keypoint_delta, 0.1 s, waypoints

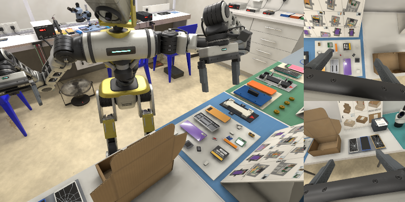R -436 359 418, 51 52 -68, -78 -5 -62, 110. L 222 290 455, 16 89 -43, -93 0 -36, 110. Base. Camera 609, 0 62 79, 100 0 0

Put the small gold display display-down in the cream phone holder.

R500500500500500500500500500 L499500500500500499501500499 B500500528
